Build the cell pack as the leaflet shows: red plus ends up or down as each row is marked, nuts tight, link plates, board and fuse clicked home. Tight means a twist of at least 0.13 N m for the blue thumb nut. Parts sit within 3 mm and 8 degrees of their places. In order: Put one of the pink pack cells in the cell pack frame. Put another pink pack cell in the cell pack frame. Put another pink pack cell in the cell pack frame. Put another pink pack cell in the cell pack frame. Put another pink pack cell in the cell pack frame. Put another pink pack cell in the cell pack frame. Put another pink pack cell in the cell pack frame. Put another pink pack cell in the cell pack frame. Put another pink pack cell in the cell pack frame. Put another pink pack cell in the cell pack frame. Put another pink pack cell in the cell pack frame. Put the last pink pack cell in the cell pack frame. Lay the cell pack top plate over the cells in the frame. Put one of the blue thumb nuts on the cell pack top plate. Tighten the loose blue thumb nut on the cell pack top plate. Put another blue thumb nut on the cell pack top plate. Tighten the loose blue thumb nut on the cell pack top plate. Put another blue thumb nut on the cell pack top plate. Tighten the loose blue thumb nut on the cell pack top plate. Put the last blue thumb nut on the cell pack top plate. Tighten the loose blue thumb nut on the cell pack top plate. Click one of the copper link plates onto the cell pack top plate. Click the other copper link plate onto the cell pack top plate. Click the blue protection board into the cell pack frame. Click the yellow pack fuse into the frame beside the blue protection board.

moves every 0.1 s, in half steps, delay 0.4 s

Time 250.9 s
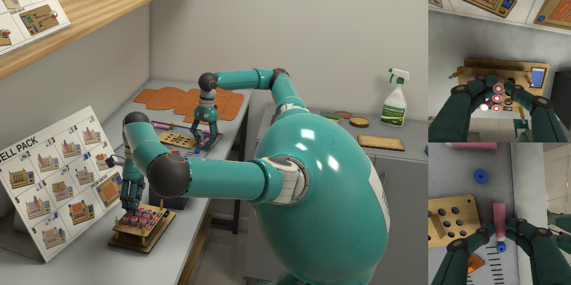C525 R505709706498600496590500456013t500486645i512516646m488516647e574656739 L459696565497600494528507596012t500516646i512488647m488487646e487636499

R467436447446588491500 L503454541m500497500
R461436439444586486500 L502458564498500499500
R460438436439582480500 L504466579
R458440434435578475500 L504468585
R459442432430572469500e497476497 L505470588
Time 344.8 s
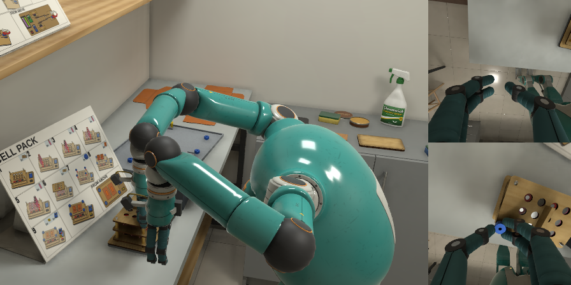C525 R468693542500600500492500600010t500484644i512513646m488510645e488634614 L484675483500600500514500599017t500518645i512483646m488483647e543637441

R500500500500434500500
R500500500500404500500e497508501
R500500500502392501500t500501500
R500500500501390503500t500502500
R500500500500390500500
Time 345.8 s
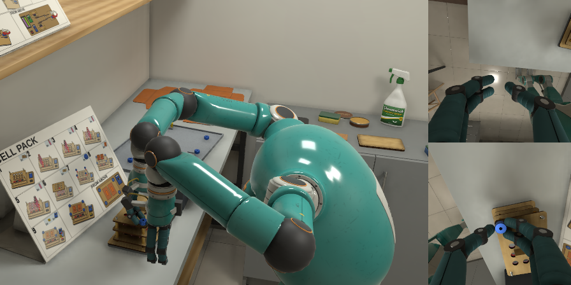C525 R468693542500600500406500534014t500484644i512516646m488513645e486639614 L484675483500600500514500599017t500518645i512483646m488483647e543637441

R501500498500436500500m500499500
R501500498500476500500
Rm500498500
Rm500498499
Rt500497501i500497500m500502500
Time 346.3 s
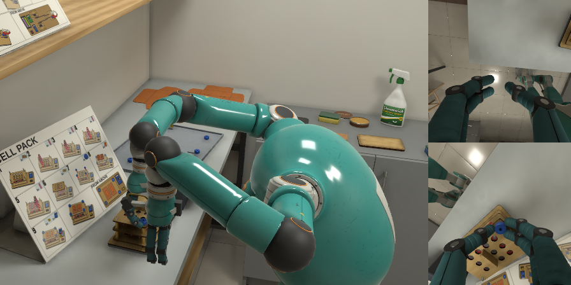C525 R467693542500600500421500438014t500484644i512516646m488514645e486641614 L484675483500600500514500599017t500518645i512483646m488483647e543637441

R500502500500504500500i500496501m500502501
hold
R497502501500506500500i500495500m500502501
R497502501500506500500i500494499m500501500
R497502501500506500500i500499500m500499500
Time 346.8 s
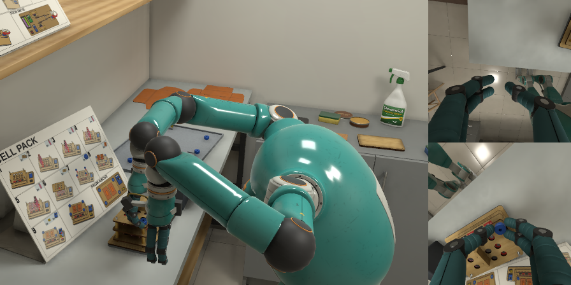C525 R468693542500600500428500431015t500482644i512515646m488514646e486641614 L484675483500600500514500599017t500518645i512483646m488483647e543637441

R497500501500506500500t500509497i500492497m500492497
R499500502500512500500t500519492i500485493m500484494
R500500500500524500500t500525487i500479489m500480491
R499500502500540500500t500523489
R499500502500554500500i500480490
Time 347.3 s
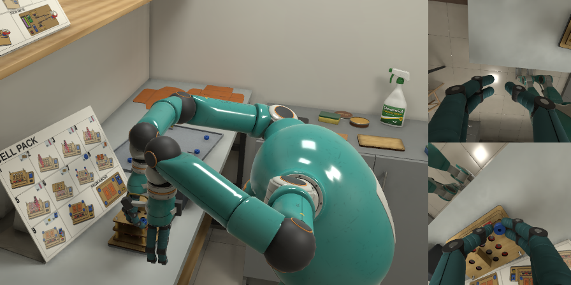C525 R467694542500600500425500434016t500481645i512511647m488516646e486641614 L484675482500600500514500599017t500518645i512483646m488483647e543637441

R499498502500562500500t500520491i500482492m500485494
R497498501500564500500t500522489i500480491m500483493
R499500502500562500500m500483492e501488498
R499500502500562500500i500481490
R499500502500562500500
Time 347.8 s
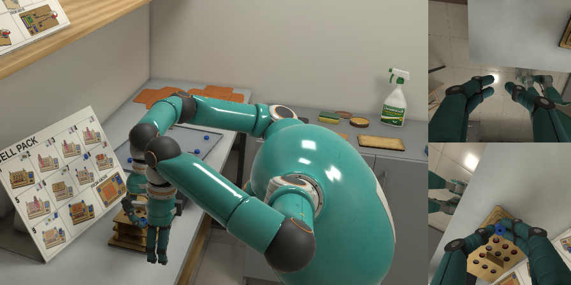C525 R467694542500600500407500464008t500485644i512509646m488511645e486641614 L484675482500600500514500599017t500518645i512483646m488483647e543637441

R499500502500564500500
R499500502498564499500
R499500502498564499500e502490501
R499500502500562500500
R501500503501562498500
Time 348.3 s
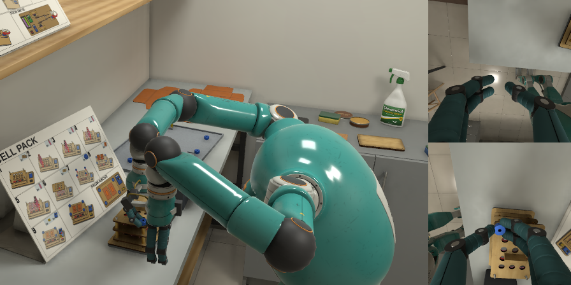C525 R467694542500600500402500521008t500485644i512508646m488511645e486639614 L484675482500600500514500599017t500518645i512483646m488483647e543637441

R501500503501562498500
R501500503500564500500
R501500503500564500500e504488501
R501500503498562499500
R502500501498562499500
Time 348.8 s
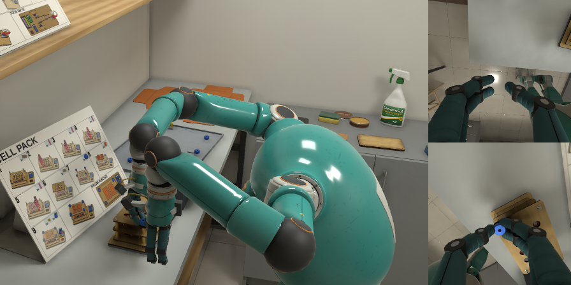C525 R467694542500600500431500572008t500485644i512508646m488511645e487638614 L484675482500600500514500599017t500518645i512483646m488483647e543637441

R502500501500558500500
R502500501501536498500
hold
R502500501500502500500
hold
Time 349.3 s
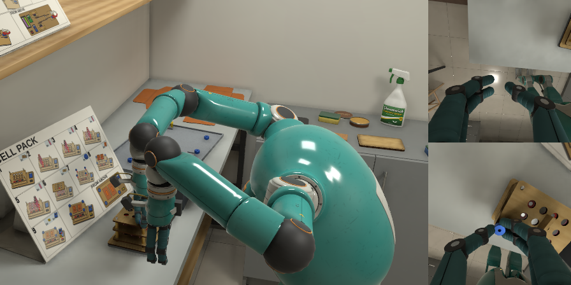C525 R467694542500600500482500598008t500485644i512508646m488511645e487636614 L484675483500600500514500599017t500518645i512483646m488483647e543637441

hold
R502498501t500518492i500486494m500487495
R502498501500496500500t500506497i500495498m500496498
R502496501t500499500i500501500m500501500
R502496501500494500500t500498500i500502500m500502500
R502498501498492499500t500498500m500502500
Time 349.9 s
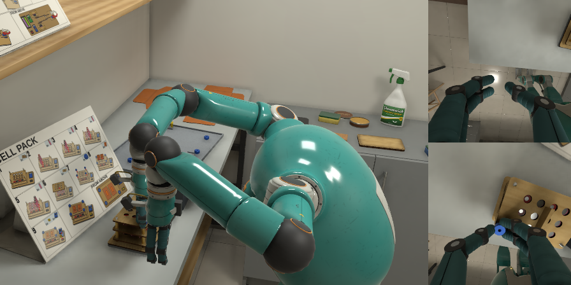C525 R467694542500600500493500600008t500485644i512508646m488511645e488635614 L484675483500600500514500599017t500518645i512483646m488483647e543637441

R502498501500490500500i500501499
R500498500500480500500
R501500498500464500500e501498498
R500500500500432500500
R500500500502402501500
